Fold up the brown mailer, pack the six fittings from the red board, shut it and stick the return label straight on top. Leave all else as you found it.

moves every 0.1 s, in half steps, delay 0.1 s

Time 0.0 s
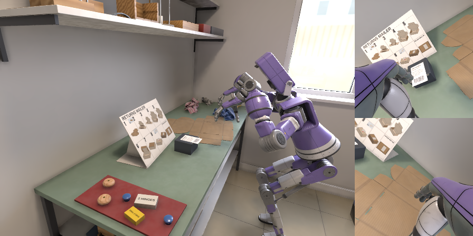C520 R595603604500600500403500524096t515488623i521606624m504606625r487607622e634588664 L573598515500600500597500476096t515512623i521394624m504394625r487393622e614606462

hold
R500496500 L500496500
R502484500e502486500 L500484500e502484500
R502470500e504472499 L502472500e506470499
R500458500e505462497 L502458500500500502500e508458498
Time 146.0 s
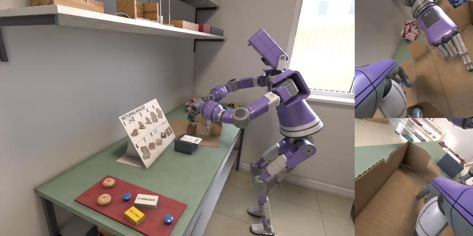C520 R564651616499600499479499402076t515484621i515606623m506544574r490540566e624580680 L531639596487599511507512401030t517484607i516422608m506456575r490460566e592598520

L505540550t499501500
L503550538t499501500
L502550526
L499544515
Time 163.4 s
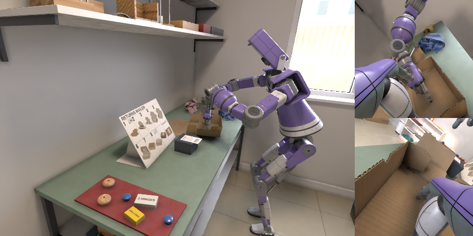C520 R564651616499600499479499402075t515485622i515606624m506544574r490540566e623580680 L561609577502599513487514402096t515512623i521397625m504394625r487393621e598587494

Rt497509501 L448516514495500505500t500490501i500509500m500510500r500511500
Rt497508501 L419526523492500508500t500486501i500509500m500512500r500513500
L409530525490500510500t500486500i500507499m500512500r500512500
L407528523489498513500t500488500i500508499m500512500r500513500
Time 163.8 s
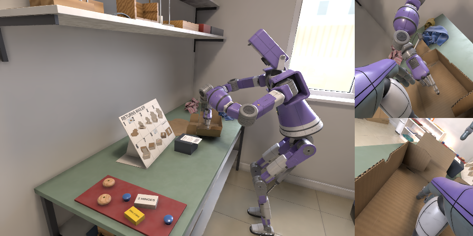C520 R564651616499600499479499402075t515484621i515606624m506544574r490540566e623580680 L547613580497600508487508401076t515498624i521408626m504407625r487407621e592587504

Rt498509502 L407528523489498513500t500487500i500511500m500512500r500513500
Rt497509502 L413538522490500510500t500486500i500511500m500512500r500512500
L434560517494500508500t500488500i500512500m500512500r500512500
L459576509495498507500t500490500i500512500m500512500r500512500
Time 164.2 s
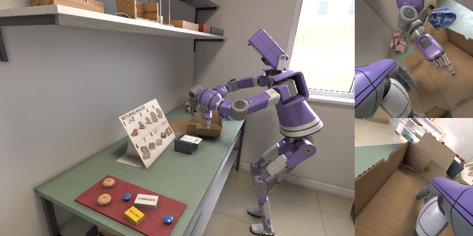C520 R564651616499600499479499402075t515484621i515605624m506544574r490540566e623580680 L531621584491600502487501401046t515483624i521421626m504422625r487423621e586585518

Rt498510502 L480582503t500499500i500505500m500504500r500504500
L492576500t500495499i500503499m500502499r500503500
L496572501t500499500i500504500m500504500r500502500e508522506
L496558501t500497500e505516505
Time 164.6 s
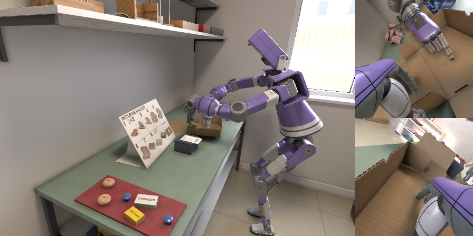C520 R564651616499600499479499402075t515484621i515605624m506544574r490540566e624580680 L528637584489599501487499401034t515477624i521428625m504428625r487430621e588590521

L496534501t500497500
Lt500492499i500504499m500501499
Lt499500500i500501500m500501500
Lt500497500i500504500m500504500r500504500
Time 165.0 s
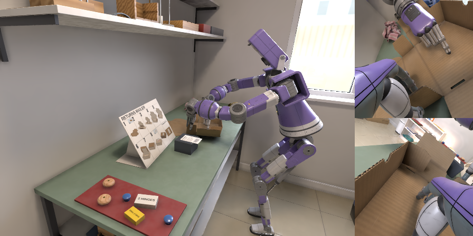C520 R564651616499600499479499402075t515484621i515606624m506544574r490540566e623580680 L528641585488599501487499401025t515473624i521433625m504432625r487431621e588592522

Lt500498501r500505500
Li500505500m500505500
Lt500496500i500505500m500505500r500505500
Rt497510502 Lt500495500i500505500m500505500r500505500
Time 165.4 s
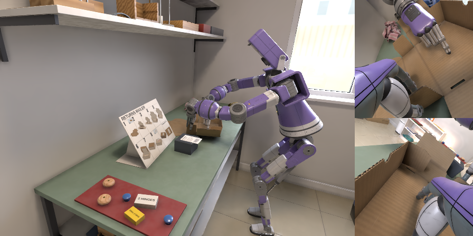C520 R564651616499600499479499402075t515484621i515606624m506544574r490540566e623580680 L528641584488599501487499401018t515470625i521438625m504437625r487437621e588591521

Li500505500m500505500r500505500
Lt500496500i501505500m500505500r500505500
Lt500496500i501505500m500505500r500505500
Lt500495500i500506500m500505500r500505500
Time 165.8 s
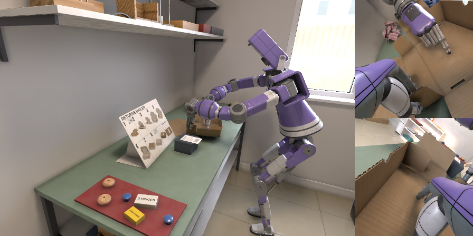C520 R564651616499600499479499402075t515484621i515605624m506544574r490540566e623580680 L528641584488599501487499401008t515466624i521443626m504443625r487442621e588591521

Rt497511502 Lt500495500i500506500m500505500r500505500
Rt497511503 Lt500495500m500505500r500504500
Lt500496498i500503498m500501499r500506500
Lt501487495i499506497m500502498
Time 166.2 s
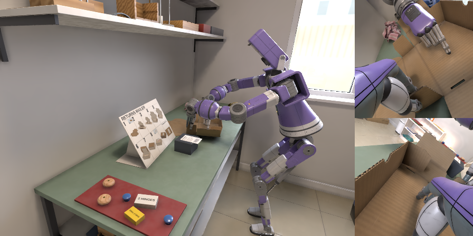C520 R564651616499600499479499402076t515484621i515605624m506544574r490540566e624580680 L528641584488599501487499401000t515463625i521448626m504448626r487448622e588591521

Lt502479491i499510495m500504497r501503499
Rt498511502 Lt502477491i499510496r501505498
Li499510496m500505498
Lr501505498
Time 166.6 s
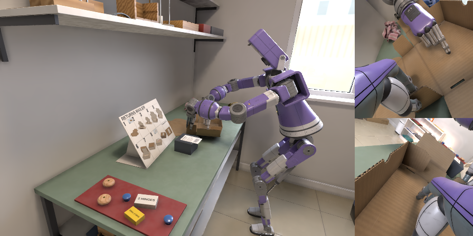C520 R564651616499600499479499402075t515484621i515605624m506544574r490540566e624580680 L528641584488599501487499401000t515462624i521449625m504448625r487448623e588591521

Rt497509501
Rt497509502 Lr501506497
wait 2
R506526507
R506512507
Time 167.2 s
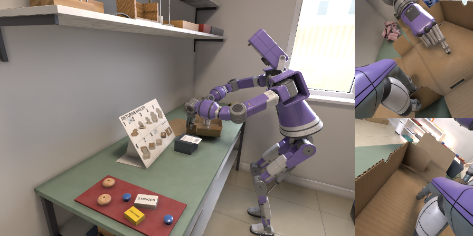C520 R564651616499600499479499402075t515484621i515605624m506544574r490540566e624580680 L528641584488599501487499401000t515462624i521449625m503448625r486449622e588591521

R505508511502500498500t498510502 L495502507500502500500
R506508515502502498500 L495502515
R506510517502504498500t500504500 L497502521500504500500
R506512519502504500500 L497502523500504500500
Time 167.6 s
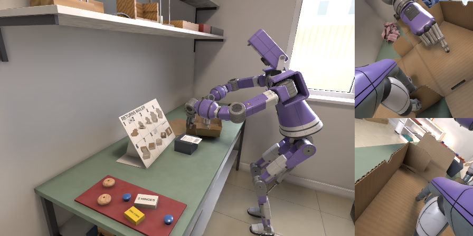C520 R565651618500600499477499403065t512492623i515600625m506544574r490540566e625579682 L528641587488599501485499401000t515462624i521450625m503448625r486449622e588591524

R507518515 L498504517
R506524509
R506530507t502501501
R506536507
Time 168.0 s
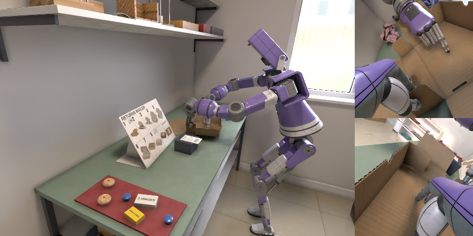C520 R565651619499600499476499403065t512491622i515600625m506544574r490540566e626580683 L528641589488599501483499401000t515462624i521450625m503448625r486448622e587591526

R506538507t503501501i501492502
Ri500493501
Rt503501500 Li499509496m501504498r502507497
Rt504501500i500494501
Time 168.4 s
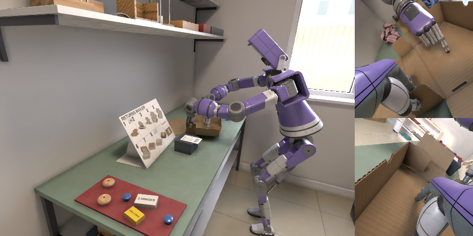C520 R565651619499600499477499403066t513491622i516599625m506544574r490540566e626580682 L528641589488599501483499401000t515462624i521450625m504448625r486448622e587591526

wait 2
R508538508t505501501i500493502
Ri499492502
hold
Rt506501500
Ri499493501
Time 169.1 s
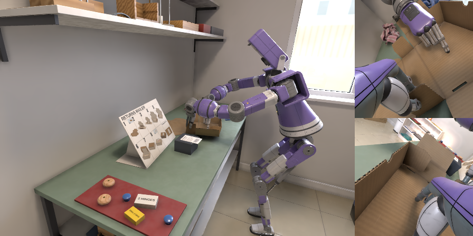C520 R565651619499600499477499403065t513491623i516599626m506544574r490540566e625580682 L528641589488599501484499401000t515462624i521449625m504448625r487448622e587591526

Rt507500500i500494501 Lm500503498r502508496
Ri499494501
Ri499494501
Rt507500501
Rt508500500
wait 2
Rt509501501
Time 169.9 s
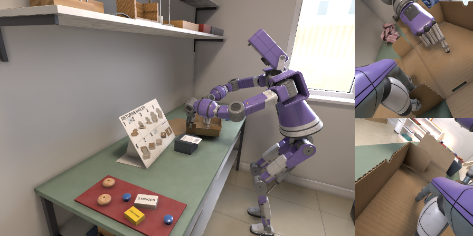C520 R565651619498600499478499402066t514491622i516600625m506544574r490540566e625580682 L528641589488599501484499401000t515462624i521449625m504448625r487448622e587591526

hold
Ri499493501
Rt509501500
hold
R508538508501504496500t510500500
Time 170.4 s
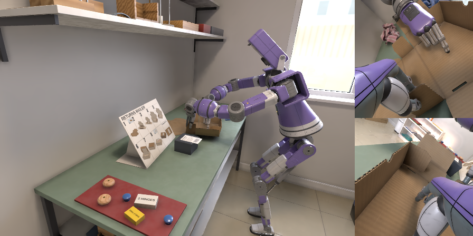C520 R565651619498600499478499402066t514491623i516600625m506544574r490540566e625580682 L528641589488599501484499401000t515462624i521449625m504448625r487448622e587591526

Rt511501501i499492502 Lt504479492i499508497
hold
Rt512501501i499492502
Rt511501500
hold
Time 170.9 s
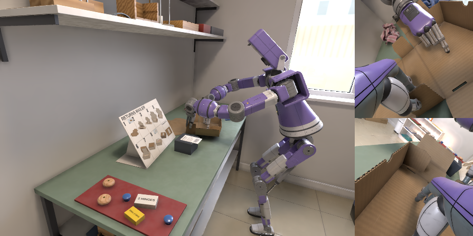C520 R564651619499600499478499402066t515490623i516599626m506544574r490540566e625580682 L528641589488599501483499401000t515462624i521449625m504448625r487448622e587591526

hold
Rt511501500i498493501 Lt503479491r502509495
Rt512500500i498493501
Ri498494501
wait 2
L504498499500498502500t504477491i499510496r501508495
Ri498495501 L513492495501498506500t504475489i499510495m501504498
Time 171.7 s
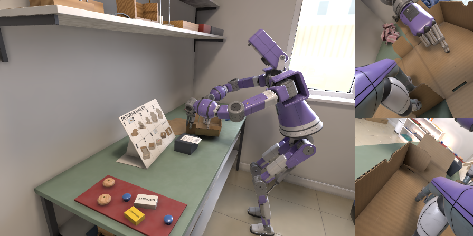C520 R565651619499600499478499402066t515491623i516599626m506544574r490540566e625580682 L528641589488599501483499401000t515462624i521449625m504448625r488448622e587591526

Rt511500500 L527488494502498510500
Rt510500500 L537488493502498510500i498511495r501507496
Ri497496500 L545492492502498510500r501506497
Rt509501500 L551496490502500510500t507475489i499510496
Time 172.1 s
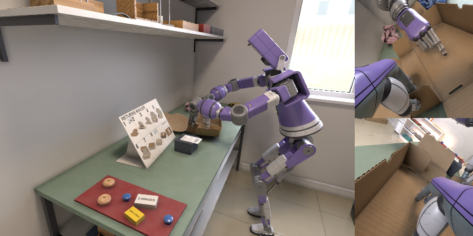C520 R565651619499600499478499402066t515491623i516599626m506544574r490540566e625580682 L533638587480598502485499401000t513462624i521449625m505448625r488449620e592594514

Rt508501500 L555506489502500510500
L555514489503500514500
Rt507500500 L547520491503500522500t509475489i499512495r501505497
R508538508 L539524493505500530500e541514445
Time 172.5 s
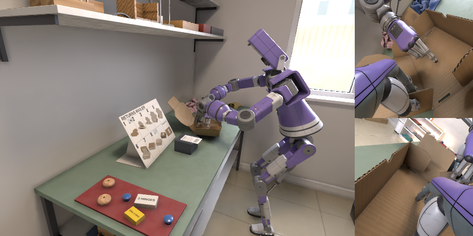C520 R565651619499600499478499402066t515491623i515600625m506544574r490540566e625580682 L543638585468595504485499401000t513461624i522449625m505448625r488449620e599598502

Ri497494501 L535528492506500534500
Rt507501500i498493501 L533530492506500536500t509475489i497513494r500503498
Rt506501500 L529534493506500536500
Ri498492502 L526534496505500532500
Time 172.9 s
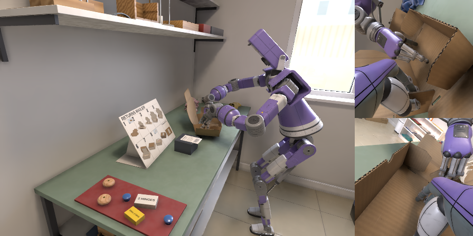C520 R565651619499600499478499402066t514491623i515600625m506544574r490540566e625580682 L549641584444582508485500401000t513461624i521448625m505448624r488448619e609602493

Rt505501500 L516524496503500520500t510476489r500502499
Rt506501500i499491502
Rt505501500
Ri499492501
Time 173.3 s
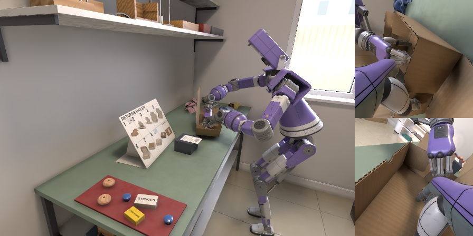C520 R565651619499600499478499403066t514490622i515600625m506544574r490540566e625580682 L552643584434574510485500401000t514460623i519448626m505448625r488448619e613604491

hold
Ri499493501 Lm500505498r501501500
hold
Ri499492502
hold
Ri500491502
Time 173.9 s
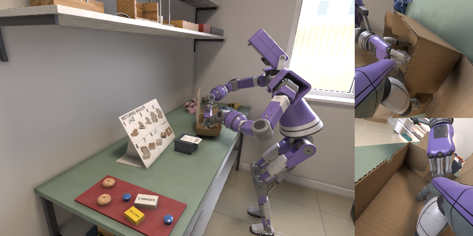C520 R565651619499600499477499403066t513490622i515600625m506544574r490540566e625580682 L552643584434574510485500401000t514460623i519447626m504447625r488447620e613604491

hold
Ri500492502
Ri500492501
Ri499493501
hold
Ri499493501
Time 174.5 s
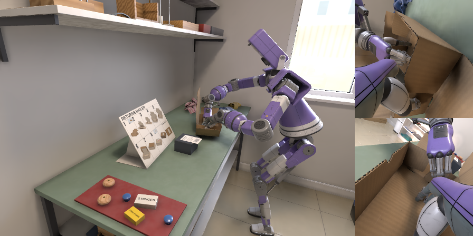C520 R565651619499600499477499403066t514490622i515600625m506544574r490540566e625580682 L552643584434574510485500401000t514460623i519447626m504447625r488447620e613604491

hold
Lt510477490i501515494r500501500
Ri499492502
Ri499491502
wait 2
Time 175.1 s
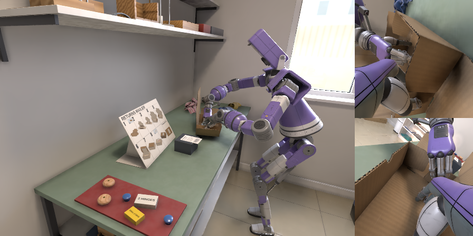C520 R565651619499600499477499403066t514490622i515600625m506544574r490540566e625580682 L551643584434574510485500401000t517460624i524448626m504447625r488447620e613604491

hold
hold
hold
Lt508476489i495515493
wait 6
Li496516492m500506497r499500500
hold
R508530508
R512498508 Li502515493
R514460507502500498500i500491502e506468519
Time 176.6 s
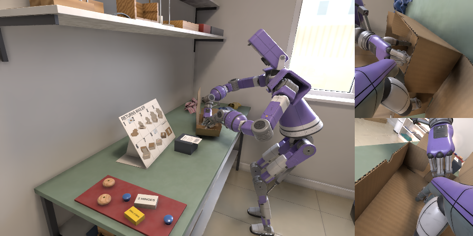C520 R565651619499600499477499403066t514491622i514600625m506544574r490540566e626579683 L552643584434574510485500401000t516460624i517448625m504448625r487447620e613604491

R511422504t501499501e507450523
R514408499t498497501i501508499e509448522 Li494516493
R526416496i500513497
R542436495500498498500t498498500i500512497
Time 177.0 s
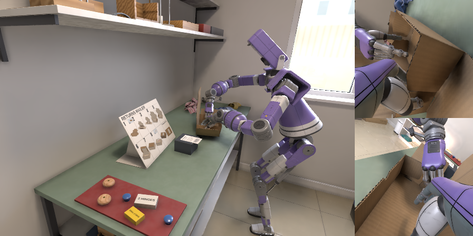C520 R569636620500600500477500403067t517489623i515597626m506544574r490540566e629569688 L551643584434574510485500401000t518460624i521447626m504447625r487447620e613604491

R564462492 Lt506477489i502515493r501501500
R582488489
R590498490e544486531 Lt505477490i503516493
R580506490
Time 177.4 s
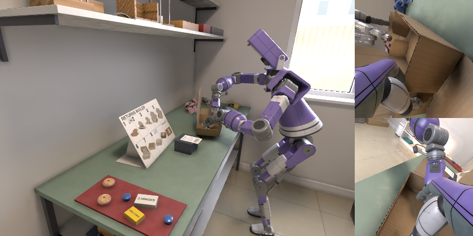C520 R583628618500600500478500402072t515488623i515605624m506544574r490540566e637566695 L551643584434574510485500401000t518459623i519447625m504447625r488447620e613604491

R554538492
R520562497
R484546504
R468518505 Lt503476489i492515493
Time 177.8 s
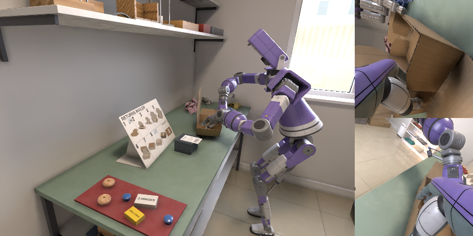C520 R592636617500600500478500402072t515488623i515605624m506544574r490540566e639569696 L551643584434574510485500401000t519461624i528449625m504448625r488447620e613604491

R476502503
R493490504
R507458513 Li501516493
R513430528497502503500e537464526
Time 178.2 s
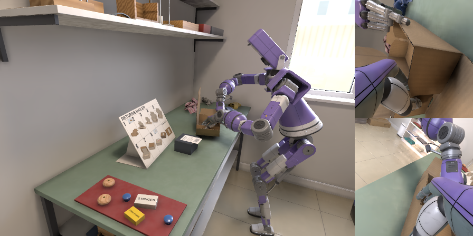C520 R588636618500600500478500402072t515488623i515605624m506544574r490540566e638569695 L552643584434575510485500401000t516459623i517447625m504447625r488447620e613604491

R499426549491506506500
R480440566488510509500
R468448577486510509500 Lt504478490
R465452580484510510500
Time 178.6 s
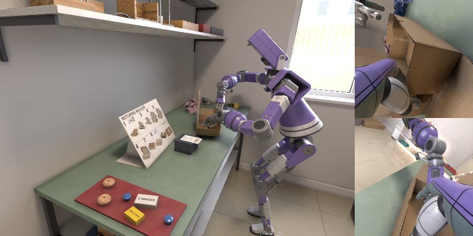C520 R587621629495600493473492404072t515488623i515605624m506544574r490540566e651563702 L552644584434575510485500401000t516459623i517447625m504447625r488447620e613604491

R463454582484510510500
R463458582484510510500t500503501i500497501
R469470589486510511500t500509502i500492502
R477486596486512511500t500511501i500489501e535500508
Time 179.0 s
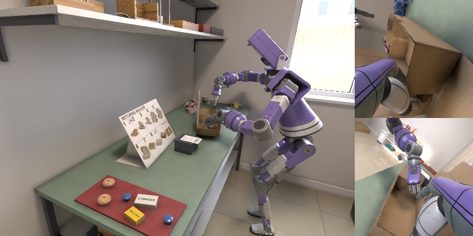C520 R579611646486597482468478408070t515489623i515604624m506544574r490540566e660564705 L552644584434575510485500401000t516459623i517447625m504447625r488447620e613604491

R491508596488510511500t500512500i500487499e537502508
R501528594490508510500t500508499i500496500
R505538593490508509500t500504500i500496499 Lt503479491i503517493r500501499
R505540595490510509500t500503500i500497500
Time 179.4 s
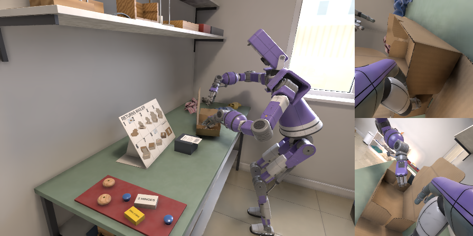C520 R577613667477594474464467413050t515503624i515592625m506544574r490540566e667566706 L552644584434575510485500401000t516459623i517447625m504447625r488447620e613604491

R507542595490508510500t498501499i500498499
R508542597492508510500
R507540595492508510500t500500499
R507536585492508508500t500499500
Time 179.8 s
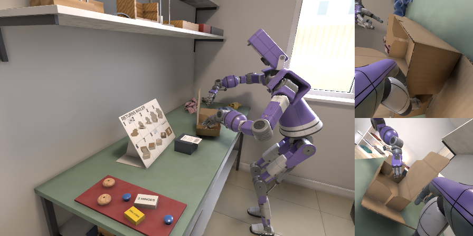C520 R578621687468590469461458418047t514504623i515589624m506544574r490540566e668570706 L552644584434575510485500401000t515460623i517447625m504447625r488447620e613604491

R503524551t501500500
Lt503479491i503518492
hold
R500500498
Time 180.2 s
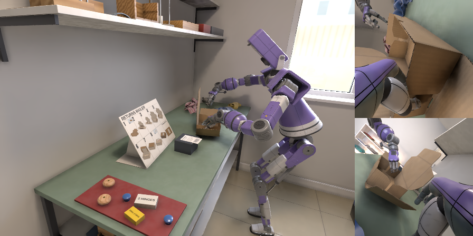C520 R579625696465588467460454421047t515504623i515590624m506544574r490540566e666573705 L552644584434575510485500401000t515460623i517447626m504447625r488447620e613604491

hold
hold
R500498500
R502496500
hold
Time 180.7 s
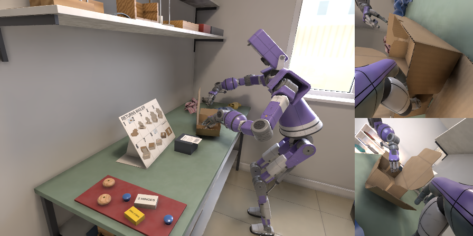C520 R579625696465588467460454420047t515504623i515590624m506544574r490540566e666572705 L552643584434575510485500401000t516460623i519447626m504447625r488447620e613604491

Lt501479491i501517492
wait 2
Rt500499500
Rt500496501i501504501m500501509r500499504
Rt500491501i503507501m499512532r499500523
Rt500487500i505513500m498541547r498525549
